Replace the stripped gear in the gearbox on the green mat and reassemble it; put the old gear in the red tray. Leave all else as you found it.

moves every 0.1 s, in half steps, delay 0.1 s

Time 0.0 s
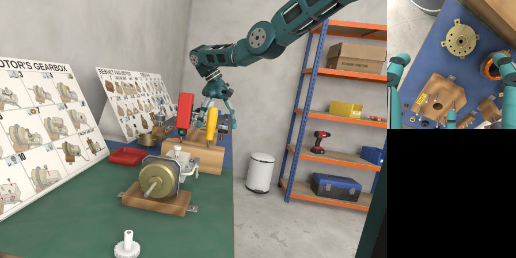C511 R523538477500600500400500507148t500416653i573542653m427542653e549468430

hold
R494498508507504504500t500506500i495497500m505497500
R484492520518512514500t500512500i490494500m510494500
R473482531530522524500t500511500i490494500m510494500
R470470536541528531500t500509500i491495500m509495500
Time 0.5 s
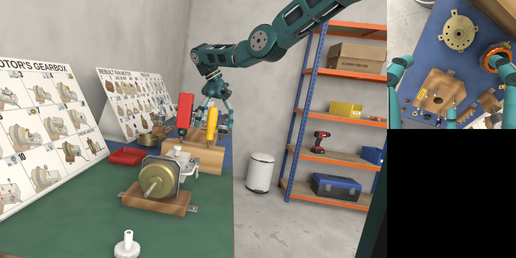C511 R520536481492599512402490515130t500427653i563537653m437537653e551472428

R469456534546532536500t500506500i491495500m509495500
R471446525544534539500t500505500i491495500m509495500
R475436516541536542500t500505500i491495500m509495500
R479428507537536544500t500507500i491495500m509495500
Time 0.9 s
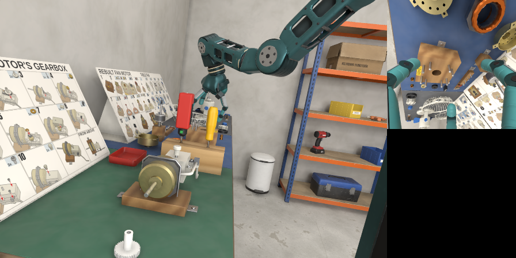C511 R514527488476588541411463528111t500433653i554531653m446531653e556480422

R485422496534538545500t500508500i490494500m510494500
R488418486530538546500t500508500i490494500m510494500
R490416478524538550500t500508500i490494500m510494500
R492416469521538553500t500508500i496498500m504498500
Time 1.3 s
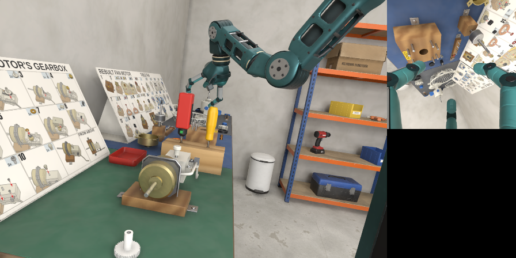C511 R511510487466566567438431536087t500443653i543525653m457525653e561487413

R496420460515538554500t500508500i496498500m504498500
R497426451509538555500t500509500
R497434445503538555500t500502499i494497499m506497499
R493446438495538557500t500509498i485491496m515491496
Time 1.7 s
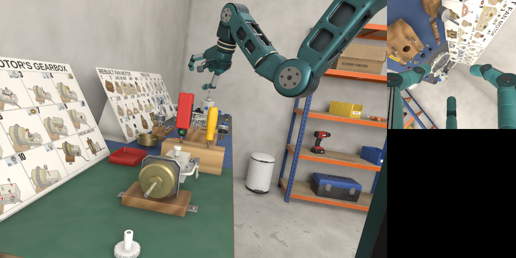C511 R510492477466543583485410541072t500454653i537522653m463522653e566493404

R489458431486538555500t500501500i499499500m501499500
R486472427480536552500t500503501i504502501m496502501
R483486422471534550500t500500501
R478502417464534546500
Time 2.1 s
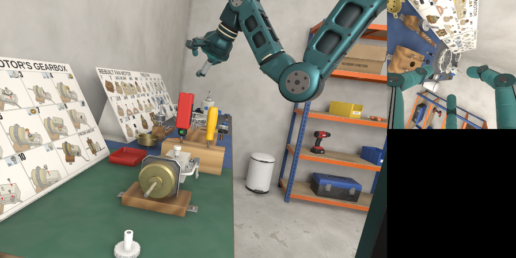C511 R508486464472542586525416549066t500456653i535520652m465520652e566494399

R473514412456534539500i502501500
R470526409453532534500
R469534405447532529500
R469540398444532522500
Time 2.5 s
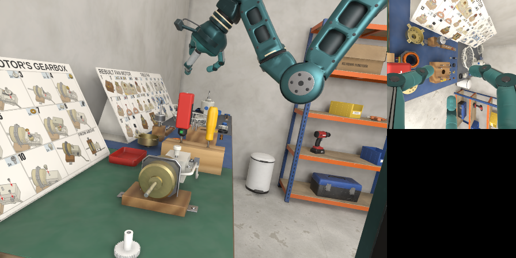C511 R502489446477560577558445560069t500457653i537521653m463521653e565495394

R473544395442532514500
R478546392441532510500
R484546391439532504500
R488544392440534500500
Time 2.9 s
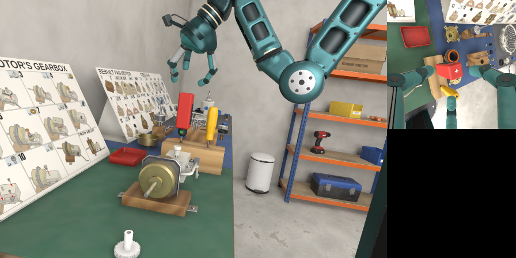C511 R497499423485585551576477561069t500457653i537522653m463521653e562494391

R493540395441534496500
R499536395441534494500
R503528409449532492500
R505520429459526491500
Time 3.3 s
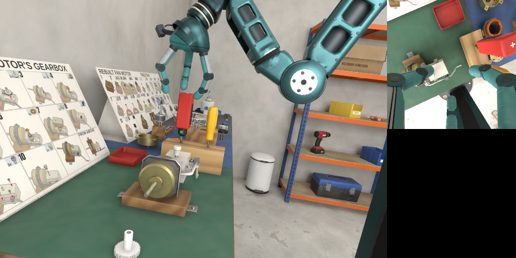C511 R496508398498599512590497544069t500457653i537522653m463521653e561494388

R504512456474516496500
R502506481487508499500
hold
R500498502500500500500
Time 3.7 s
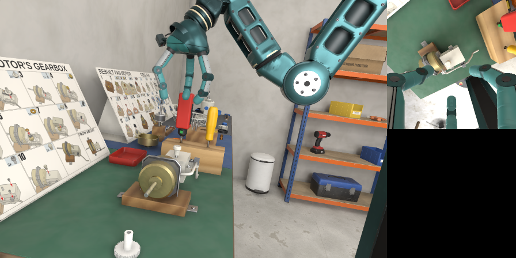C511 R497510392500600500593500537069t500457653i537522653m463521653e562495387

hold
hold
R500506500
R500520500e500518500
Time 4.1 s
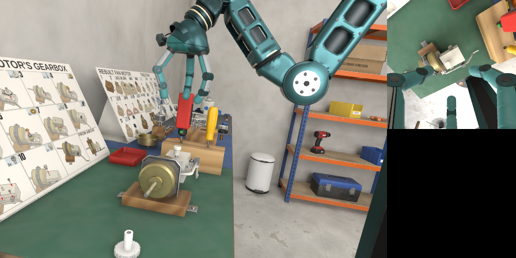C511 R497509392500600500593500537069t500457653i537522653m463521653e562495387

R500534500e498536500
R500540500e496544501
R498532500e496536501
R500520500
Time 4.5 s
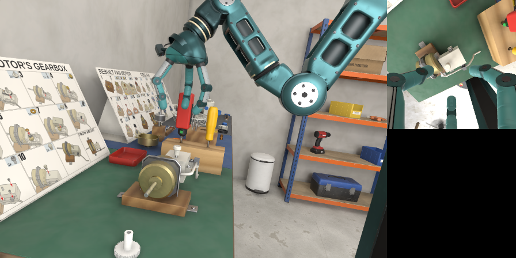C511 R497516392500600500593500537069t500457653i537522653m463521653e562501387

R500506500
hold
hold
hold
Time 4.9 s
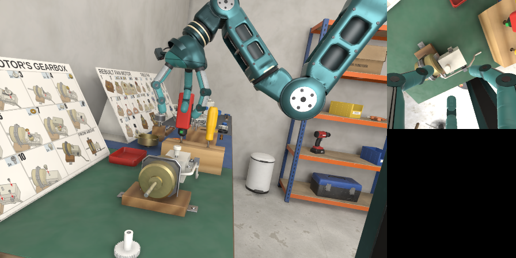C511 R497518392500600500593500537069t500457653i537522653m463521653e562503387

R501518496
R502536489
R504554485
R504562485
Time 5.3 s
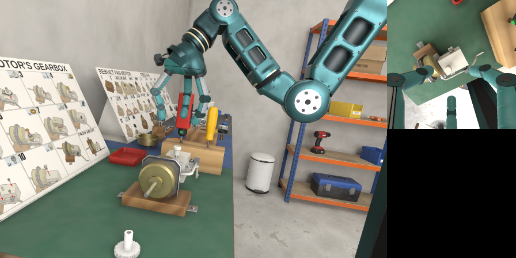C511 R497522391500600500593500537069t500457653i537522653m463521653e564504386

R503560487
R502546491500498500500
R501524496
hold
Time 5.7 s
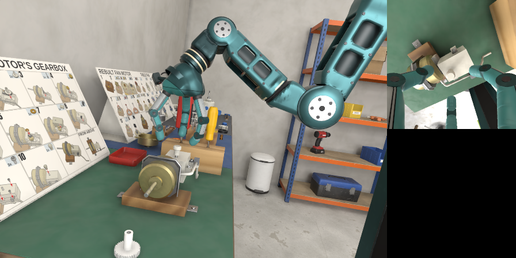C511 R498533389501600500593499538069t500457653i537522653m463521653e571506384

hold
hold
R498508500t500506500i495497500m505497500
R498516499500502502500t500512500i490494500m510494500
R500522498t500513500i489494500m511494500
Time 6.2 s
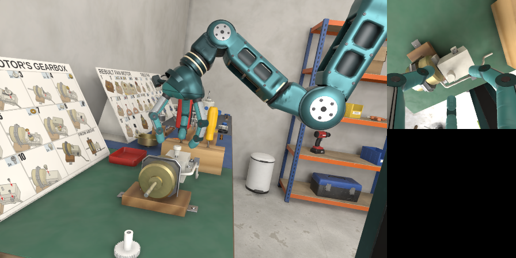C511 R497535389500600500593500537059t500463653i533519653m468519653e572506384

R500522498t500513500i489494500m511494500
R500516500t500513500i489494500m511494500
R500510500t500513500i489494500m511494500
Ri489494500m511494500
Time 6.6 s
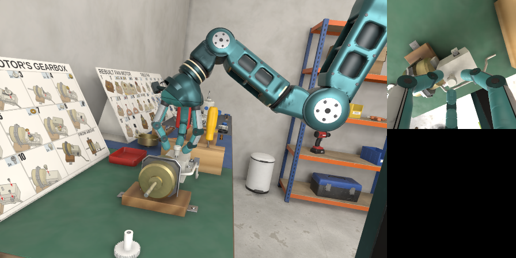C511 R497538388500600500593500537031t500478653i522513653m479512653e573507384

R500502500t500506500i495497500m505497500
Ri495497499m504497499
Rt500506497i493496496m507496496
Rt500510495i488493493m512493493
